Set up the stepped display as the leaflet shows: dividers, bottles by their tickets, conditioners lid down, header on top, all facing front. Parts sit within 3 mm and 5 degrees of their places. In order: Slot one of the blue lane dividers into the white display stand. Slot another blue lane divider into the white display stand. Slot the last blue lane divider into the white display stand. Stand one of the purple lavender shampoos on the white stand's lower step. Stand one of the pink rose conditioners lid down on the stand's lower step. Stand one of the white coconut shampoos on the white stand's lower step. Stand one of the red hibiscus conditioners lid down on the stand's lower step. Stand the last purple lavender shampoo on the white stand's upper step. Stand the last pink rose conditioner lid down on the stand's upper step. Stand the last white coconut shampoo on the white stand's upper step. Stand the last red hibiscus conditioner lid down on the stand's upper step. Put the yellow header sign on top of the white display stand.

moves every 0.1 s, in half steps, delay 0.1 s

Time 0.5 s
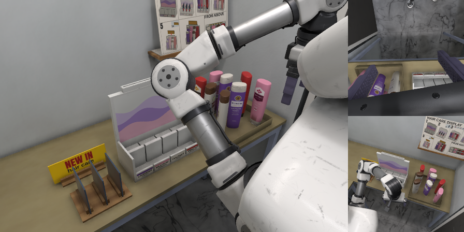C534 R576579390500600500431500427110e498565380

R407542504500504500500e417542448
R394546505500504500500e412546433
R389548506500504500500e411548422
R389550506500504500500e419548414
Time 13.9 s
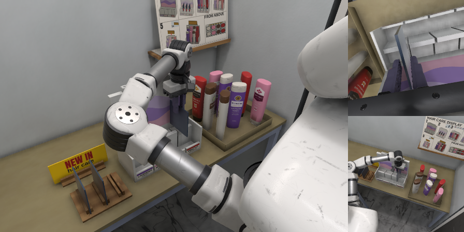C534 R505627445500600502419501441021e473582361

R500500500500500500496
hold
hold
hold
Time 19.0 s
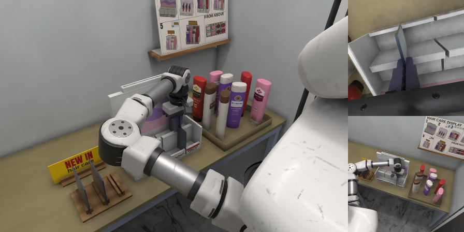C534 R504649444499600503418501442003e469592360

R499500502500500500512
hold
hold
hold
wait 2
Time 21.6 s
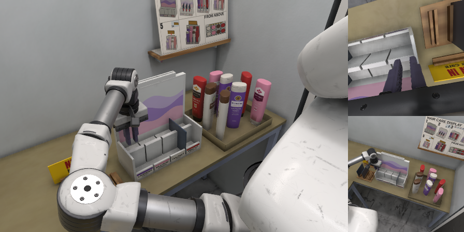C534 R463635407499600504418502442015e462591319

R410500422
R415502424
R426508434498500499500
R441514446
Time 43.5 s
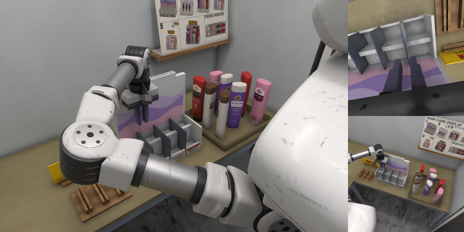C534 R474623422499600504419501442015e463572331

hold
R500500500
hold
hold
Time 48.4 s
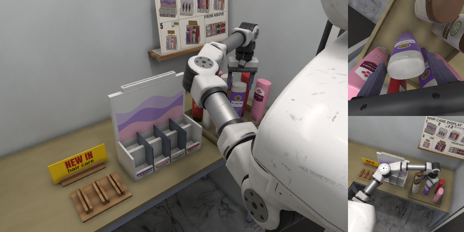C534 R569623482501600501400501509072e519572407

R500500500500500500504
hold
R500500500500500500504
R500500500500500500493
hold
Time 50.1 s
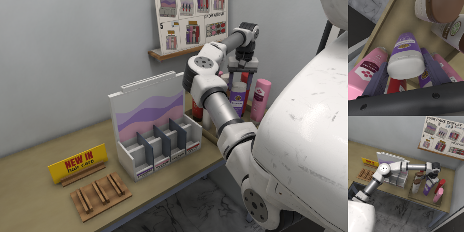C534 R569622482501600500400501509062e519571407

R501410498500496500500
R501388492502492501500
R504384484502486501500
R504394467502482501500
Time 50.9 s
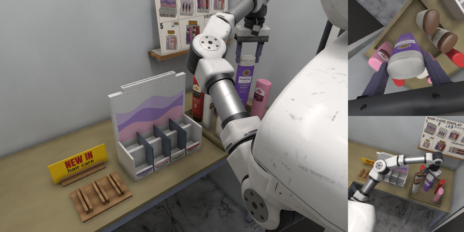C534 R570589472500600501400500494062e519555401

R507492383498484499500e430492459
R494500389498484499500e428502458
R474500399498484499500
R445500418498484499500
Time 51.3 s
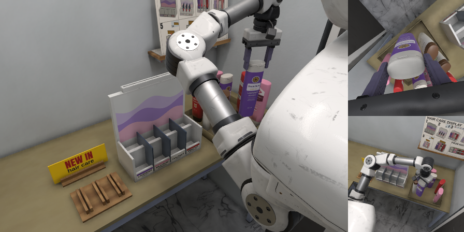C534 R571587449500600502402500482062e505552392

R419500436498484499500
R397500455498484499500
R387500466498484499500
R383500471500484500500
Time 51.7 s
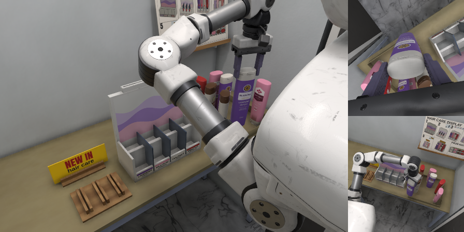C534 R557587436500600501404501472062e490552379

R382500473500486500500
R382498473500486500500
R382500473498484499500e454504417
R384500472500484500500e461500415
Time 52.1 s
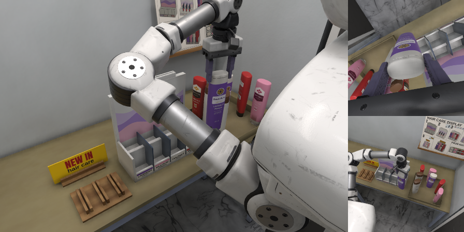C534 R531587429501600501408501461062e475556360

R384498472500484500500e465506421
R384498472500486500500e468516431
R382498473500486500500
R383500471499486502500
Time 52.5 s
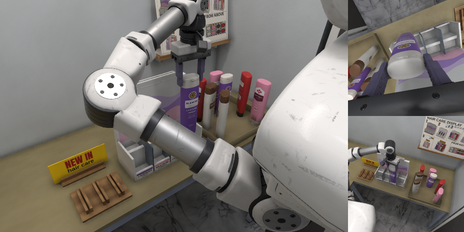C534 R510588424501600501412501452062e470558349

R385500470499484502500
R391500466500488500500e487508444
R399500462500492500500e491502439
R414500462500496500500e494502447
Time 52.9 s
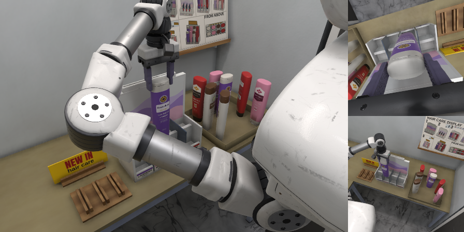C534 R487588418500600501417501444062e466561337

R434500465e496506460
R456500475e497504473
R472498483e497504484
Re498502493
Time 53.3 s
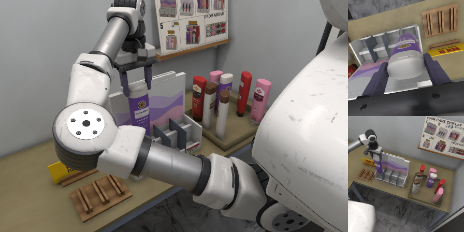C534 R473588412500600501418501442062e465562327

R497498497
hold
R500498500
hold
R500504500
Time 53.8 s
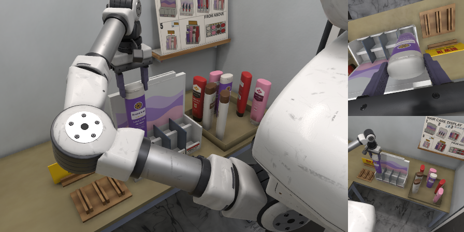C534 R471588411500600501418501442062e464563327

R497512501e502494494
R495526502e504488489
R495536502e503492486
R497546503e497508490
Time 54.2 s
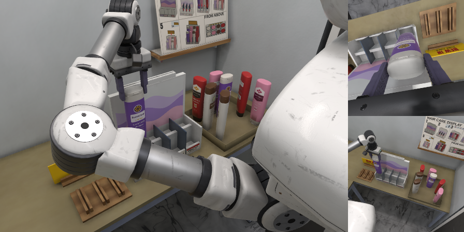C534 R471592411500600501418501442062e465562325

R497554503e492522493
R497562501e490528492
R498564499
R501564498
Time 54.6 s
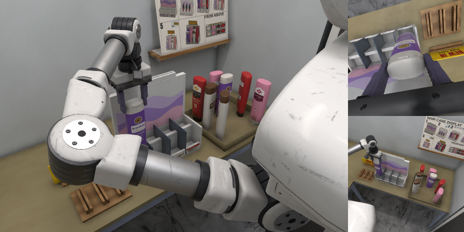C534 R470604411500600501418501442062e463565324

R500564500
R502560501
R500552500
R500538500
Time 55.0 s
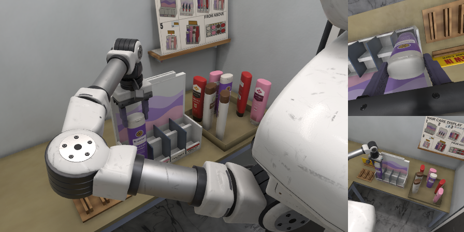C534 R470617411500600501418501443062e462572322

R501524498
R501512498
R500504500
hold
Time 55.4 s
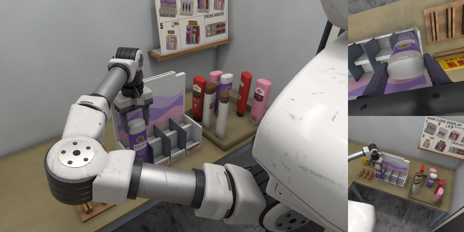C534 R470622411500600502418501442062e461575322

hold
R500498500
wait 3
R500500500500500500514
R500500500500500500506
hold
hold
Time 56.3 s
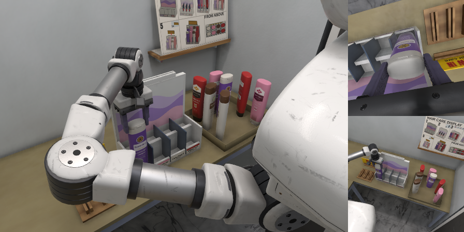C534 R470622411500600501418501442062e461575322

hold
hold
hold
hold
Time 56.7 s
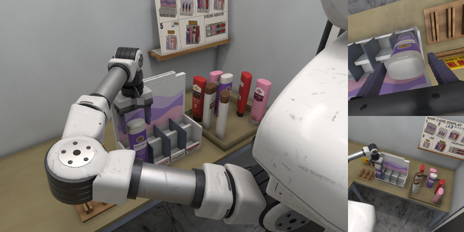C534 R470622411500600501418501442076e461575322

R500500500500500500504
hold
R500496500
R501484498
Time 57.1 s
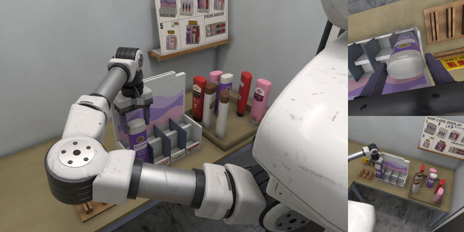C534 R470622411500600501418501442070e461575322

R503466499
R504450501502498501500
R511444506500488500500
R528450517500470500503
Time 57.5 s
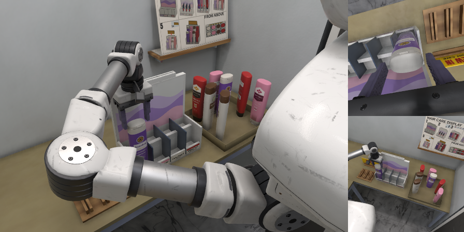C534 R471614411500600502419501442070e462570323

R551462530501448498500
R571476544501426498500
R584488550498412499500
R589496554498406499495e518468566
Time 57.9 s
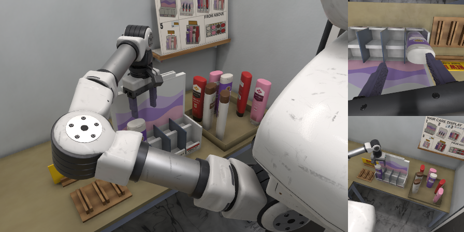C534 R482607418500600502448502414073e465561332

R591500555501404498500e517482570
R589500554501404498500e513500573
R589500552501404498500e518500577
R591500553501404498500e519510582
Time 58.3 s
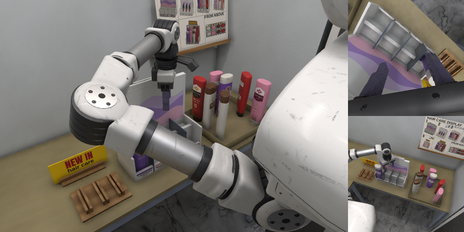C534 R497607427500600501503501400068e468559343

R589502552501404498500e528498579
R589502554501404498500e532502580
R589500554500404500500e539496579
R591500555500404500500e540508583
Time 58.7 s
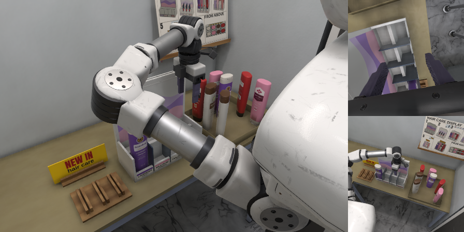C534 R515607438500600501564501423068e473559359

R589500552501404498514e545504579
R589502552501404498500e552496573
R589500552501404498500e556500572
R589500552500404500500e561502572
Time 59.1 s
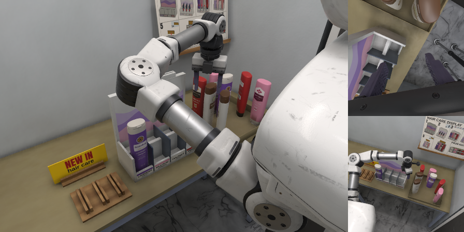C534 R533608449500600500598500479074e482560375

R589502554500404500500e567496566
R589502554502404501500e570502564
R591500553503404499500e573510563
R589500552501404498500e578506559
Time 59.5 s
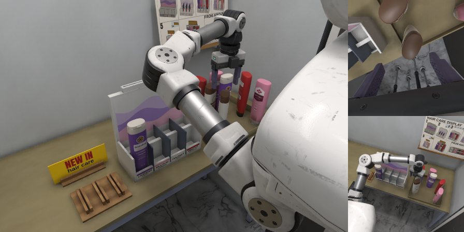C534 R553608461500600500586500551082e499560393

R589500552501404498500
R589500552501406498500
R589500552502406501500
R589500554500404500500
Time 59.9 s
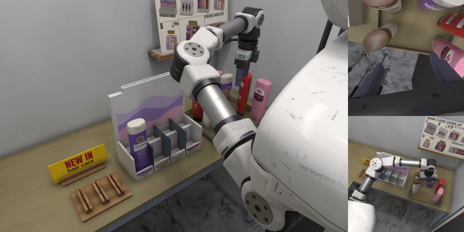C534 R569608470501600500544499590082e513560400

R589500552501406498500
R586504551501408498500
R577506546502416501500
R565512539502430501500
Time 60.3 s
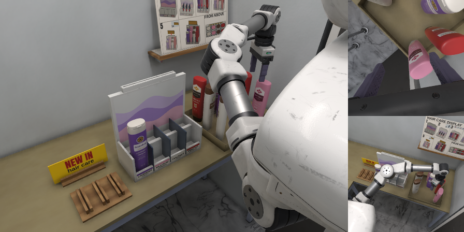C534 R586608481501600500480500598082e535561408

R549514529502448501500
R527518519501468498500
R514514509501484498500
hold
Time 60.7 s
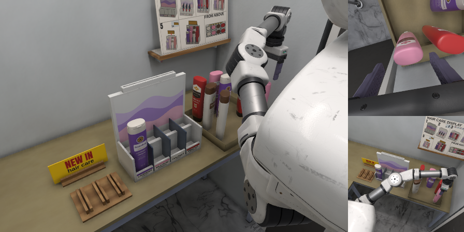C534 R597611488501600501443500582082e551565411

hold
hold
R499508502
R499518504500502500500
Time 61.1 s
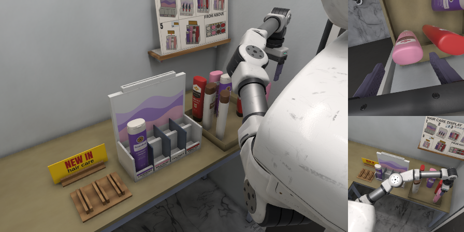C534 R597612488501600501442500582082e551566411

R499530504497502501500
R497538503497504501500
R499540504
R497538501
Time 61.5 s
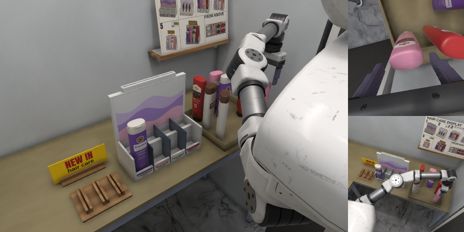C534 R597618488500600500444501583082e551568411

R500528500
R500518500500500500493
hold
R500504500
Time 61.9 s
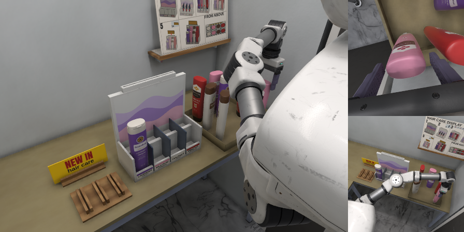C534 R597623489500600500444501583082e549571412

R500502500500500500504
hold
R499500502500500500493
hold
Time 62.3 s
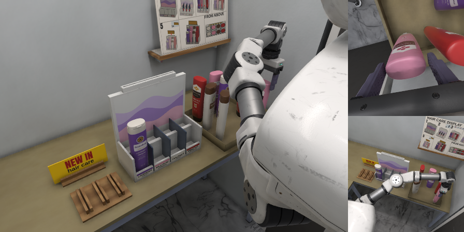C534 R597624489500600500444501583075e549571412

hold
hold
R501500498500500500493
hold
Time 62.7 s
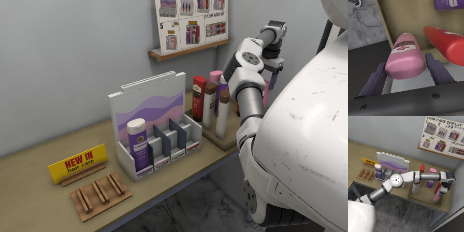C534 R597623489501600500444501583063e549571412

R500500500500500500493
hold
hold
R500498500
R500486500
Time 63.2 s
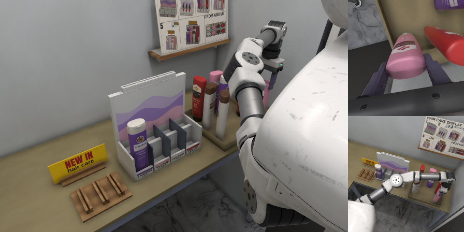C534 R597623489500600500444501583062e549571412

R500470500
R501440498502510501500
R501412496502524501500
R500394496503552499500
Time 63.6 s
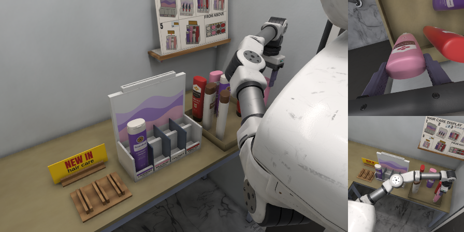C534 R597618489500600500446501584062e551569412

R496396492501580498500
R490406488502594501500
R484416479502598501500
R474432467502598501500
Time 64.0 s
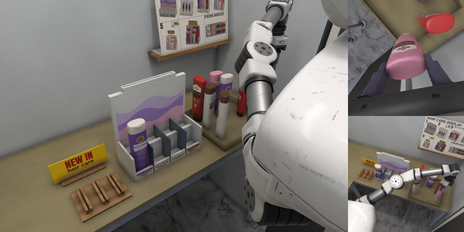C534 R595596487500600501499499600062e555560408

R465446457500598500500
R450464445500598500500
R445478435500598500500
R438490426500598500500
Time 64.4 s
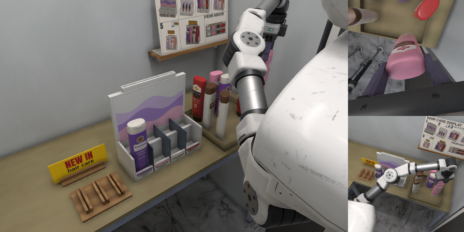C534 R589587479500600501556499583062e543554406

R434496420500596500500
R431500417500596500500
R431500417499598502500
R430500419499598502500
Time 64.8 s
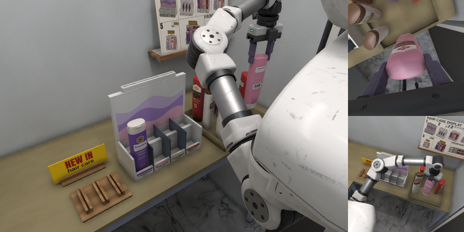C534 R576586464501600501595499530062e518551398

R431500421499598502500
R427500426498598499500
R422500435497598501500e419540459
R413500448497596501500e424546459
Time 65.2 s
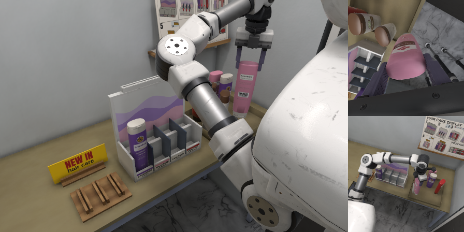C534 R563586448500600502593500463062e499554389

R406502459500598500500e430526446
R400500469500598500500e434510435
R396500474500598500500e442504432
R396500476499598502500e448502432
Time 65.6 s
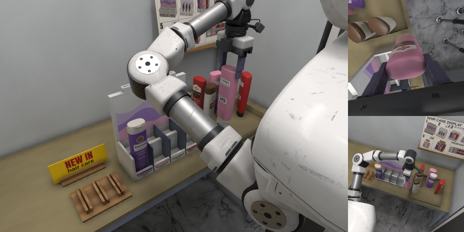C534 R544587439500600502549501413062e485560378

R395500478499598502500e454506434
R395498478500598500500e459500432
R395500478500598500500e465494427
R395498478500596500500e470494431
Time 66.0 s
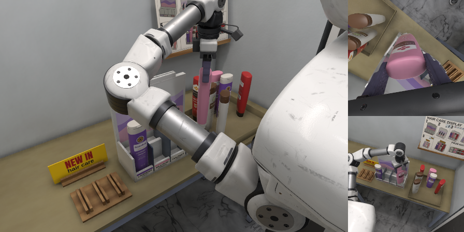C534 R521587434501600501475501403062e473560361

R394498476501594503500e473500435
R396500470501578503500e476498433
R398502464499558502500e479496430
R414500462500534500500e483502442
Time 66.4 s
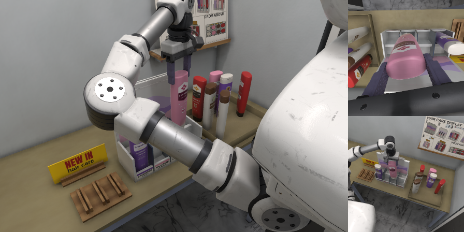C534 R500588428501600502425501433062e468560347

R434500465500516500500e486508452
R456500475
R474500484
R488498493
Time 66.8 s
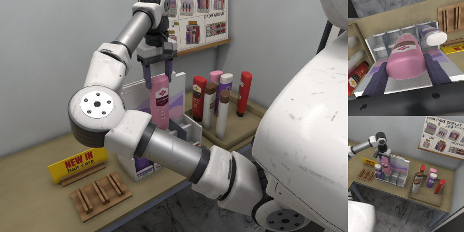C534 R487588422501600501419501442062e466562340

hold
hold
hold
R499508502
R497520503
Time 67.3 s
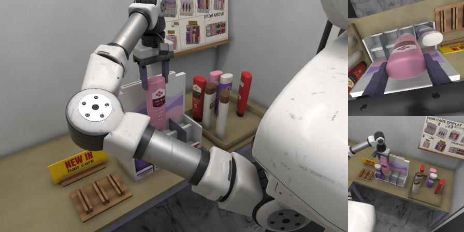C534 R486588421501600501419501442062e466562339

R496534505497500501500e500500496
R494542504e503490492
R496550505e499498491
R497558501e492518493
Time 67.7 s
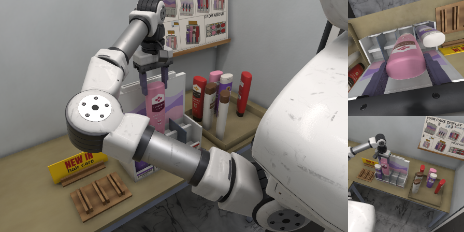C534 R486595422500600500419500442062e466562339

R500564500e489528494
R498566499e489532496
R500566500e491528497
R500564500
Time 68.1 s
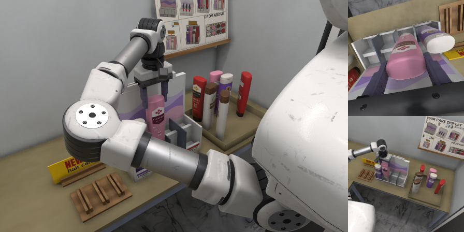C534 R485607423500600500419500442062e464567337

R500556500
R500546500
R501532498
R501518498
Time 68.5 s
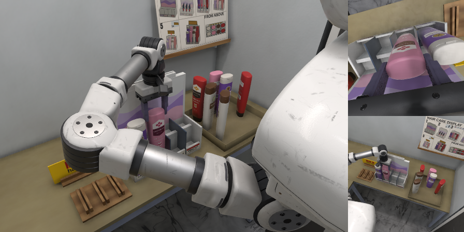C534 R485620423500600500419500442062e462573336

R500508500
R500502500
hold
hold
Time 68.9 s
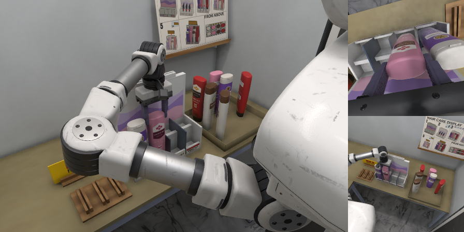C534 R485622423500600501419500442062e462573336

R500498500
hold
hold
hold
R500500500500500500514
R500500500500500500506
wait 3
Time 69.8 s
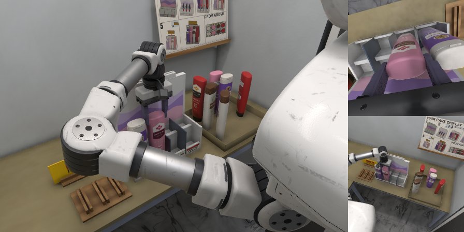C534 R485622423500600500419501442069e462573336

hold
R500496500
R500484500
R502468501
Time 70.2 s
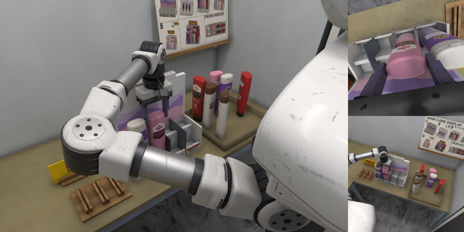C534 R485621423500600500419500442068e462573336

R502454501
R508448507
R520450520500498500500
R539462540500494500500
